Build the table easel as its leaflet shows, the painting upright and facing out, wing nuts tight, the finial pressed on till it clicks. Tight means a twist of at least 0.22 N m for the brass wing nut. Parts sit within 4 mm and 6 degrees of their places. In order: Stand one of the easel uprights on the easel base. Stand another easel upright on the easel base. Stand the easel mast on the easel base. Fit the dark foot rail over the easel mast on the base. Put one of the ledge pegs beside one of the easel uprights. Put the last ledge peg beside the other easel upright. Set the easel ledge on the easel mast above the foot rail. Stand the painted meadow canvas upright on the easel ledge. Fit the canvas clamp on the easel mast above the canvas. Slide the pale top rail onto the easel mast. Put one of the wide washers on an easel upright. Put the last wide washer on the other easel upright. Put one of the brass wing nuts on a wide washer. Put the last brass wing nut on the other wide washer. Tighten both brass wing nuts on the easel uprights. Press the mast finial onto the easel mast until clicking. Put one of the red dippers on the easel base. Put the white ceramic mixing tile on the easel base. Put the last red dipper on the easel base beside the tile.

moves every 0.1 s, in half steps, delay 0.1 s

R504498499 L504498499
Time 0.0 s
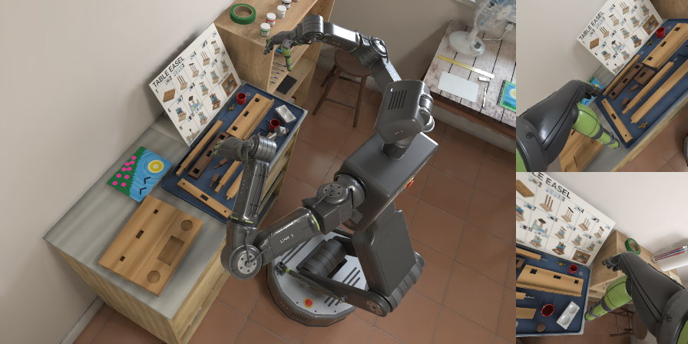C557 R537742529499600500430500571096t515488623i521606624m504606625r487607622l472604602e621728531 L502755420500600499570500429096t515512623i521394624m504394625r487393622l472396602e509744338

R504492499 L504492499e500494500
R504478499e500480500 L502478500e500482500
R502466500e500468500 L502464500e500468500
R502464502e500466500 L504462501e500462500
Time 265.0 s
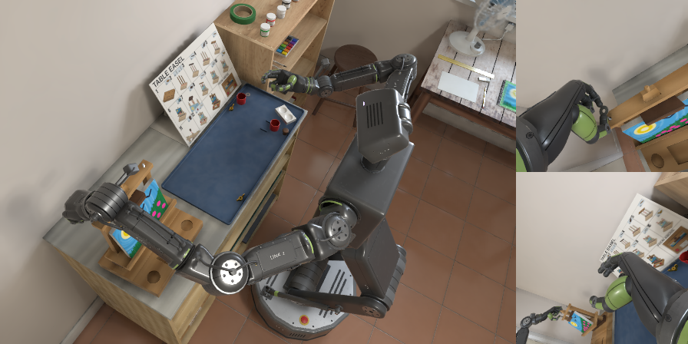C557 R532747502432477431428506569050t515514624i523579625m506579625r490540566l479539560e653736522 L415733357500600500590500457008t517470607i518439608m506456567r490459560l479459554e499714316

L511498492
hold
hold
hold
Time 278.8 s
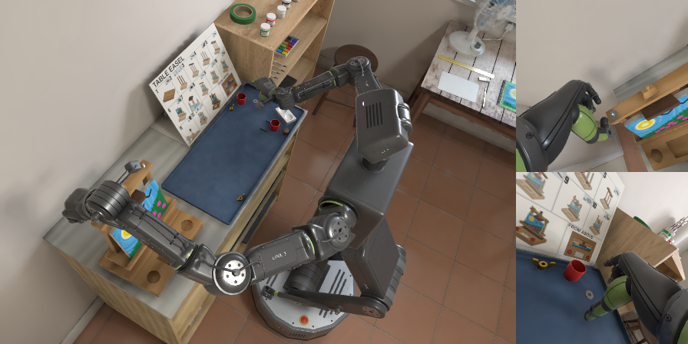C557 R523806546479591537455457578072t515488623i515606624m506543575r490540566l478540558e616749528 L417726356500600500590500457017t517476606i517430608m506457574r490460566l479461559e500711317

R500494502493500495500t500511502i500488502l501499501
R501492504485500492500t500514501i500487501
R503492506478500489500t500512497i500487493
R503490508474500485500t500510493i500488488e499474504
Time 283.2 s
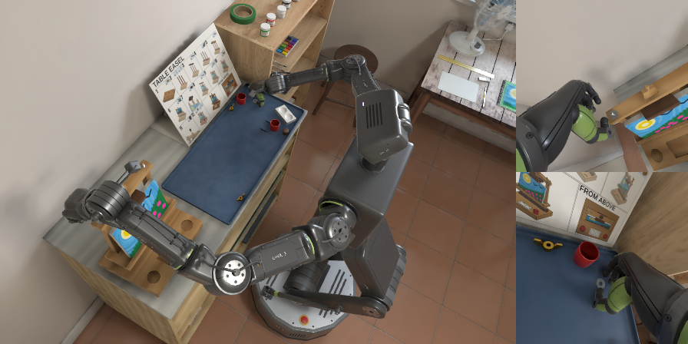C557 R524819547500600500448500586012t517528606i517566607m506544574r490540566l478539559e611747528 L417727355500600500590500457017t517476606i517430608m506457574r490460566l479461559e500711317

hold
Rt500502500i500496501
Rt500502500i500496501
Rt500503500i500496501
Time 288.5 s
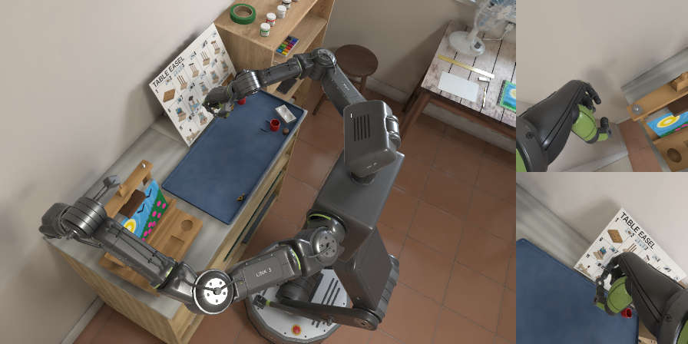C557 R480767474501600500411501546007t518531607i518561608m506545565r490542558l478541552e568726503 L403727340500600500590500456017t517476606i517430608m506457574r490460566l479461559e486711302

B509548500
L508494503 B508541499
B506532499
B504521499
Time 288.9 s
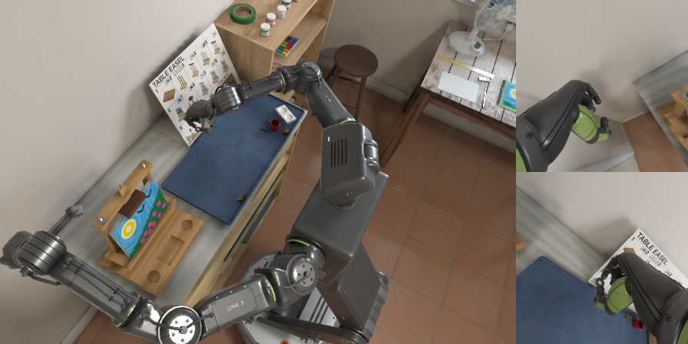C557 R468767460501600500411501546007t518531607i518561608m506545565r490542558l478541552e557727489 L390727325500600500590500456017t517476606i517430608m506457574r490460566l479461559e474711287

B502509500
hold
hold
hold
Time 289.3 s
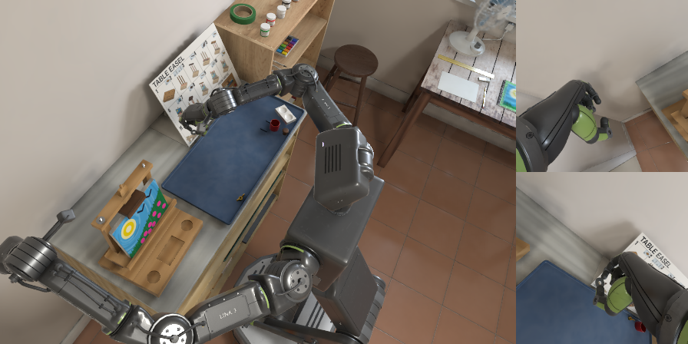C557 R468767459500600500411501546007t518531607i518561608m506545565r490542558l478541552e556727488 L390726325500600500590500456017t517476606i517430608m506457574r490460566l479461559e472711285

Rt499503499r500501499
hold
hold
hold
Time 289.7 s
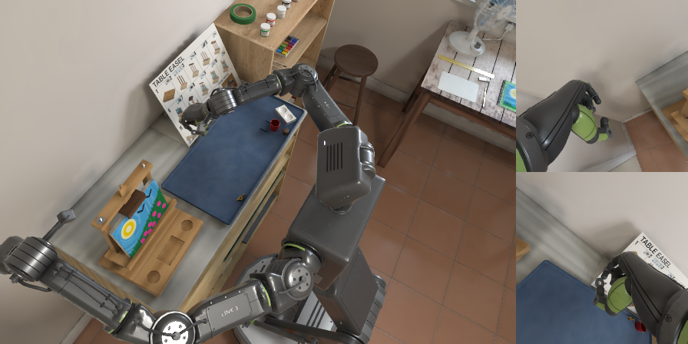C557 R467767458501600500411501546007t517531607i519561608m506545565r490542557l478541552e555726487 L389727324500600500590500456017t517476606i517430608m506457574r490460566l479461559e472711285

hold
hold
R493482481500494500500
R478466456500488500500
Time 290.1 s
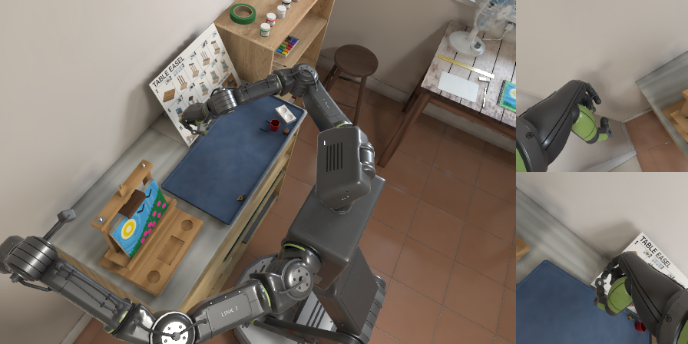C557 R466765457501600500410501544007t517531607i519561608m506545565r490542557l478541552e554726486 L390726325500600500590500456017t517476606i517430608m506457574r490460566l479461559e472711285

R468454440500484500500
R465448432500480500500
R464444428500478500500
R462442428500478502500e452468454
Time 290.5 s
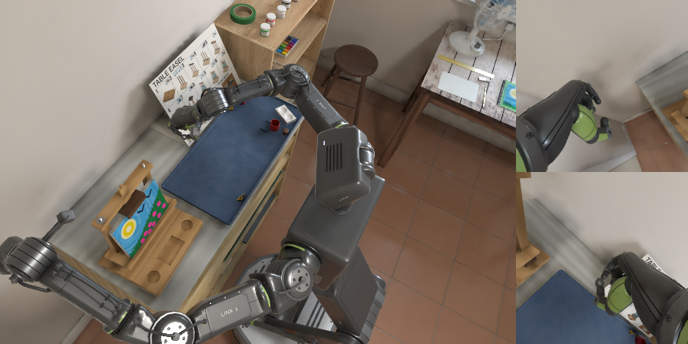C557 R458755442501600500405501531007t517531607i519561608m506545565r490542557l478541552e543721479 L389727324500600500590500456017t517476606i517430608m506457574r490460566l479461559e472711285

R462442426500478502500e451466448
R462442426498480500500e450470442
R460442425498478500500e451472436
R460442425500478502500
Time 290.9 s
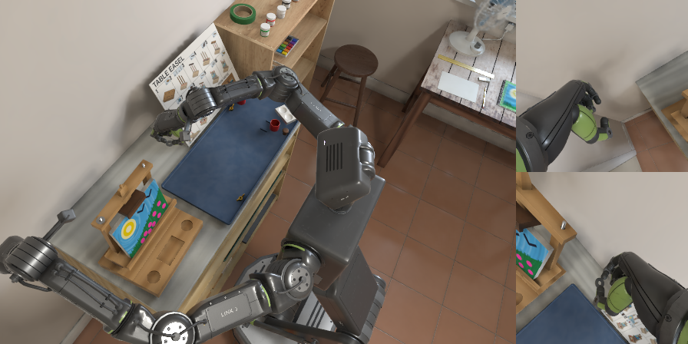C557 R449742425501600500401501514007t517531607i519561608m506545565r490542557l478541552e533714466 L389727324500600500590500456017t517476606i517430608m506457574r490460566l479461559e472711285

R460440425500478502500
R462442424500478502500
R465450430500480502500e467472420
R470460439498482502500e476464424
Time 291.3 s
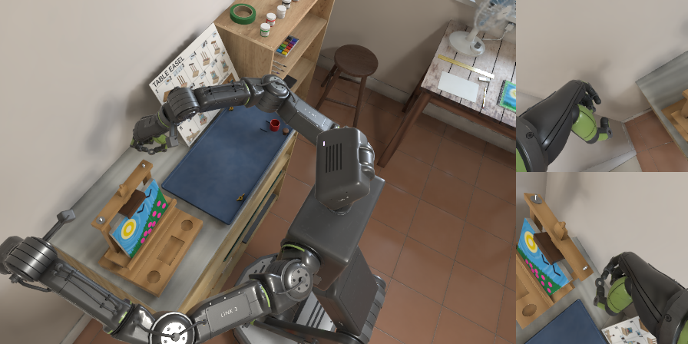C557 R440730408501600500400501498007t517531607i519561608m506545565r490542557l478541552e525707449 L389727324500600500590500456017t517476606i517430608m506457574r490460566l479461559e472711285

R481486460498488502500e490476453
R494512483e496492482 L504498501
R500522498e498504498
R502518502
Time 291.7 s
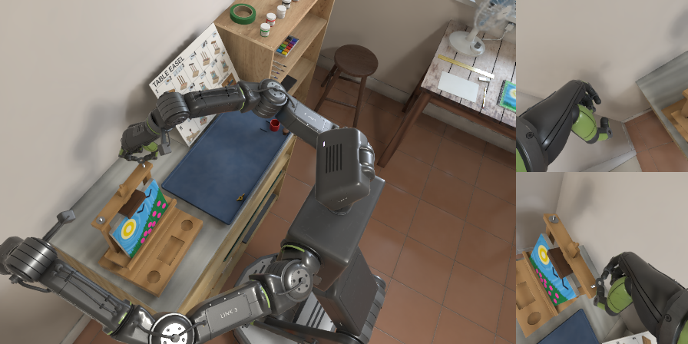C557 R437731402500600500400500492007t517531607i519561608m506545565r490542557l478541552e524704444 L389727324500600500590500456017t517476606i517430608m506457574r490460566l479461559e472711285

R504510501t501503498
R504502501500498500500
hold
R504498499
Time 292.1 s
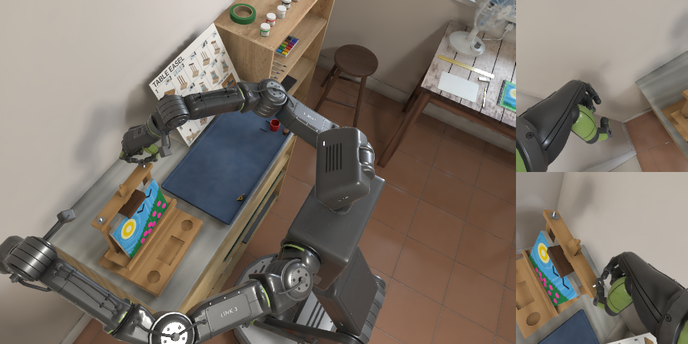C557 R436733402500600500400500492007t518531607i519561608m506545565r490542557l478541552e524705444 L389727324500600500590500456017t517476606i517430608m506457574r490460566l479461559e472711285

hold
hold
hold
R508504501
R510508501
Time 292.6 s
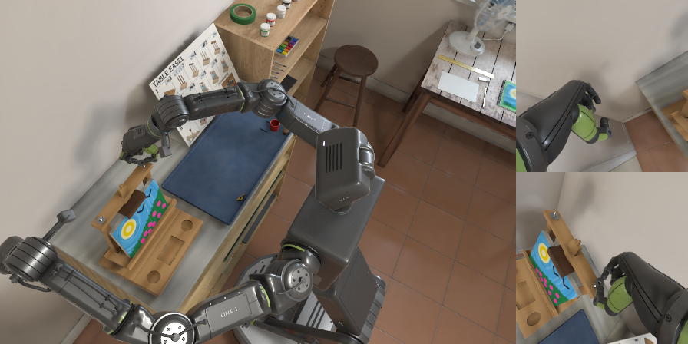C557 R437733402500600500400500491007t518531607i519561608m506545565r490542557l478541552e524705445 L389727324500600500590500456017t517476606i517430608m506457574r490460566l479461559e472711285

R506512501
R504512499
R504512501
R504512501
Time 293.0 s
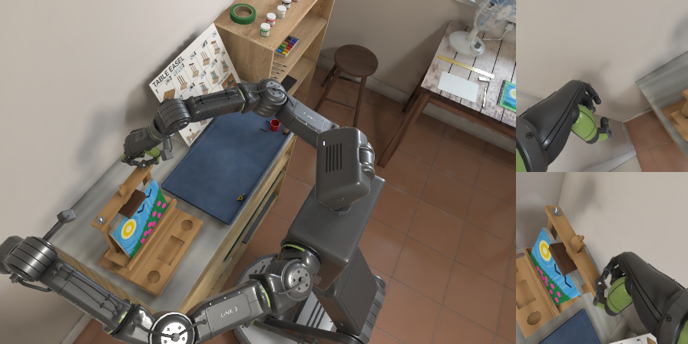C557 R437736402500600500400500492007t518531607i519561608m506545565r490542557l478541552e524707446 L389727324500600500590500456017t517476606i517430608m506457574r490460566l479461559e472711285

R504508499
hold
R504500501
hold
hold
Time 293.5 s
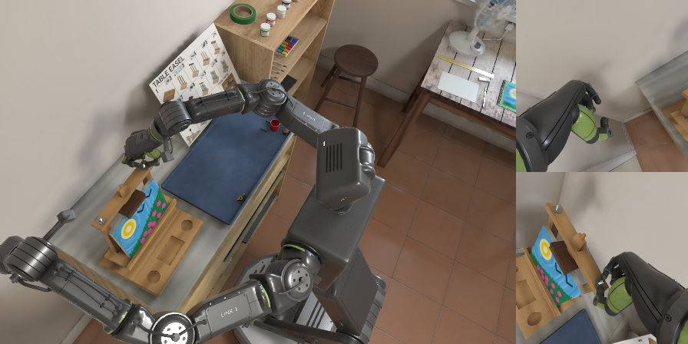C557 R437737402500600500400500492007t518531607i519561608m506545565r490542557l478541552e524707447 L389727324500600500590500456017t517476606i517430608m506457574r490460566l479461559e472711285

Ri500496498
Rt500501499i500499499
Rt500499500i500501500
Rt500496501i500503500
Rt500494500i500505500
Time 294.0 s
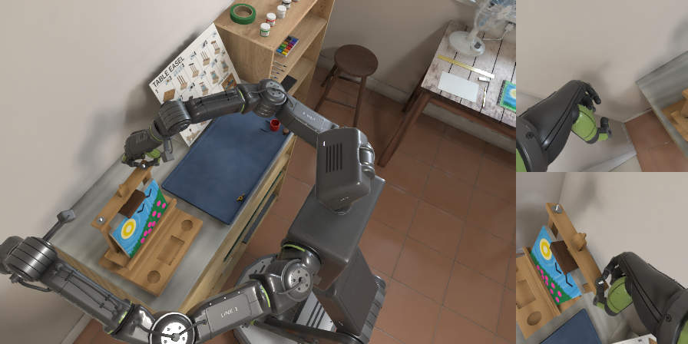C557 R437737402500600500400500492007t518530607i518561607m506545565r490542557l478541552e524707447 L389727324500600500590500456017t517476606i517430608m506457574r490460566l479461559e472711285

Rt499492500i499509500m500499504r500500502l500500502
Rt499493500i499509500m500500506r500497504l500500503
Rt499495500i498507501m500499507r500498506l500499503
Rm500500505
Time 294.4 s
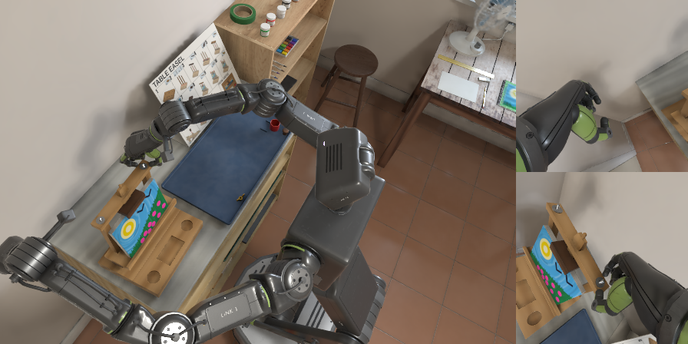C557 R437738402500600500400500492020t517522607i518570607m506544569r490540560l478541555e524707447 L389727324500600500590500456017t517476606i517430608m506457574r490460566l479461559e472711285

R504488501t500501499i499500500m500500504r500500505l501499504
R502476502t500509498i501492498m500500499r500500501l501499502
R502462500t501515496i502486495m500500497r500501498l501500499
R504454499t502517495i503484494r500500497
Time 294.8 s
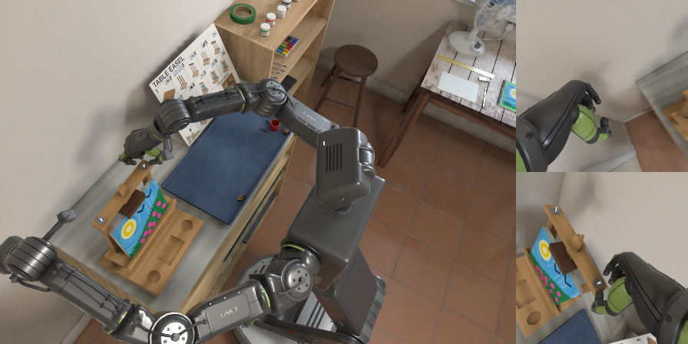C557 R437734402500600500400500492014t517526605i517567606m506544572r490540565l479539558e524706445 L389727324500600500590500456017t517476606i517430608m506457574r490460566l479461559e472711285

R506458499t500495502i499505503m500500502r500500502l500500502e501476478
R506468499r500500502l500500502e503476479
R504480501i498511504r500500502
Rm500500501r500500501l500500501
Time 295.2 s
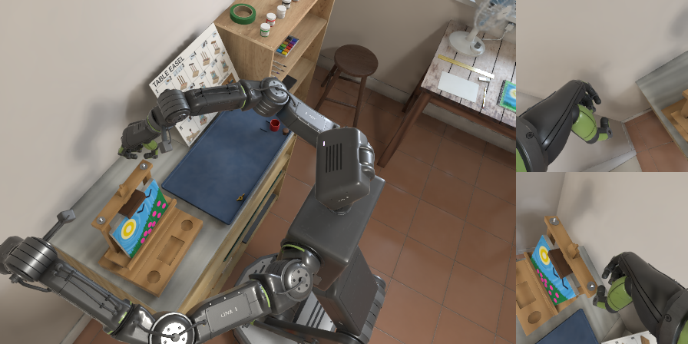C557 R437727402500600500400500492014t517527606i517567608m506544573r490540565l478539558e525701442 L389727324500600500590500456017t517476606i517430608m506457574r490460566l479461559e472711285

Rm500500501
hold
Rl501500501
Lt500502503i499497505
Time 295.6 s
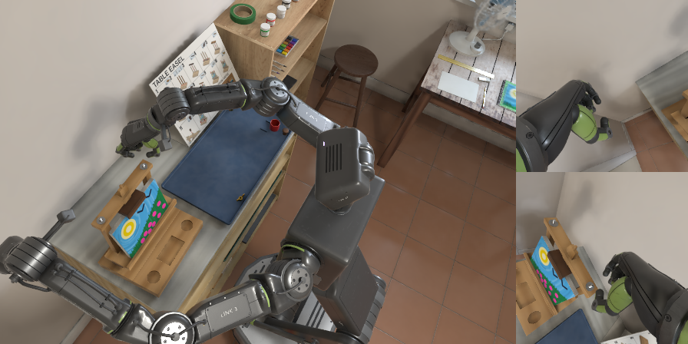C557 R437726402500600500400500492017t517524607i517570608m506544574r490540566l479539559e525701442 L389727324500600500590500456018t517476607i517430608m506457574r490460566l479461559e472711285

Lt501510512i498487514
Lt500523517i498474516
Lt499531512i500472509
Lt499524504i501483502
Lt498512500i501491499
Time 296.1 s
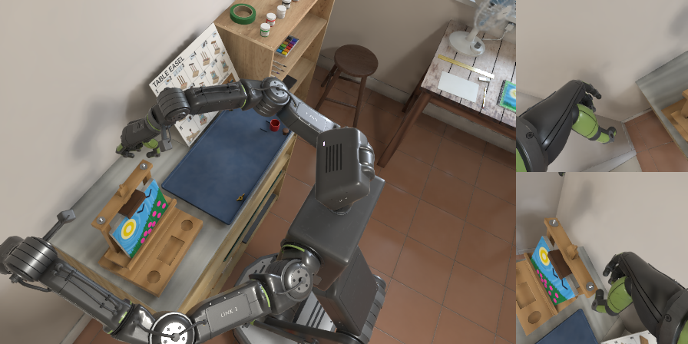C557 R437726402500600500400500492017t517524607i517570608m506544574r490540566l479539560e525701442 L389727324500600500590500456061t517504624i515400625m506457574r490460566l479461559e472711285

Lt498505499
hold
L506496501t500493501i500504501
L527494509500508500500t500484501i500511501
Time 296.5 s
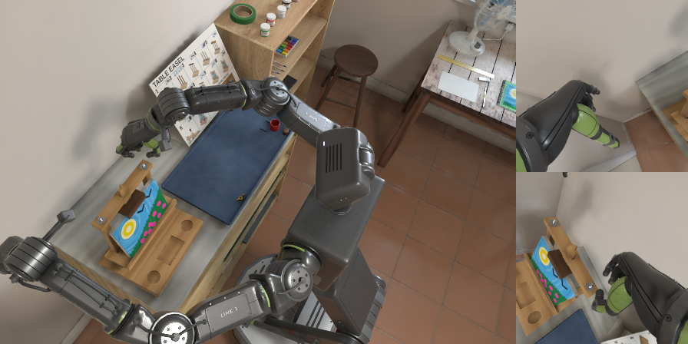C557 R437726402500600500400500492017t517524607i517570608m506544574r490540566l479539560e525701442 L389727324500600500590500456071t515511623i515395624m506457574r490460566l479461559e472711285

L553492517502516498500t500485501i500513501
L576490524502522498500t500488500i500513500
L589492533501528496500t500488500i499513500
L594494540501530496500t500486500i499513500
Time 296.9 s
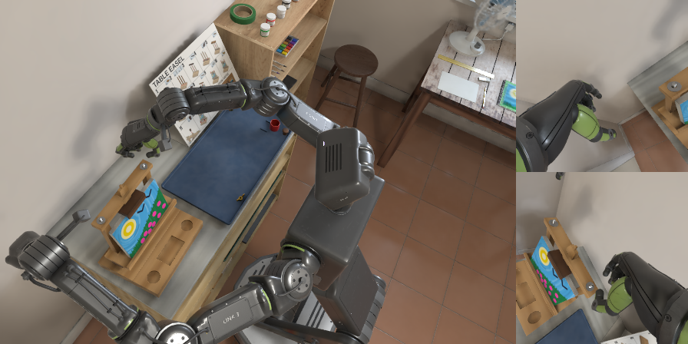C557 R437726402500600500400500492017t517524607i517570608m506544574r490540566l479539560e525701442 L401726329501600501583500445044t515493624i515411625m506457574r490460566l479461559e476714278

L595498546501530496500t500488500i500513500
L596504552501530496500t500490500i500512500e512506480
L592508556499530496500t500492500i500512500e510504485
L588512559502528498500t500491500i500507500e505504491
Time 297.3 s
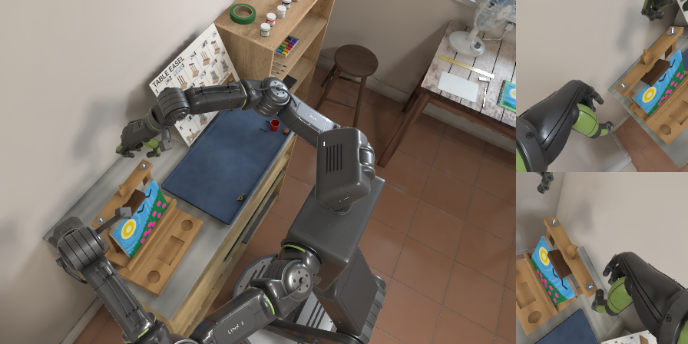C557 R437726402501600500400500492017t517524607i517570608m506544574r490540566l479539560e525701442 L422726339503600501568498427022t515479625i515428625m506457574r490460566l479461559e479716273

L585518561502526498500t500497500i500505500
L583522564501524496500t500499500i500501500
L579526566501522496500t501493498i501509498m500500499r500500499
L573532567502522498500t500498500i500502500m500499500r500499500
